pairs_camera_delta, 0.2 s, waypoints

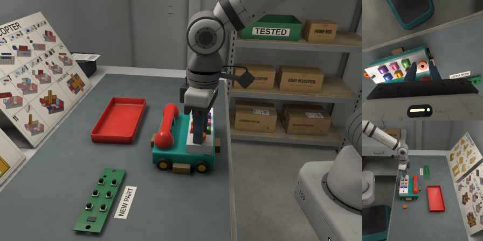R 43 30 682, -1 87 49, -29 47 -83, 31. Camera 464, 2 -87 -49

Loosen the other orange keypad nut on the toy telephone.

position x=+0 y=+0 z=+0 rotation rx=+0.0 ry=+0.1 rz=+0.1 grip=+8
